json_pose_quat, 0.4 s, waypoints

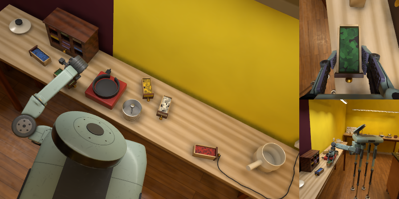R 614 304 60, 20 42 -88, 90 -43 0, 53. Base. Camera -195 -147 1377, 51 -1 -86, 18 -98 12
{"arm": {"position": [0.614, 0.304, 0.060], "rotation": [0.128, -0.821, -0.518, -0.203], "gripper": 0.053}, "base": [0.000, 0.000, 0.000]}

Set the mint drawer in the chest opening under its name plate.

{"arm": {"position": [0.651, 0.339, 0.116], "rotation": [0.080, -0.920, -0.309, -0.229], "gripper": 0.044}}
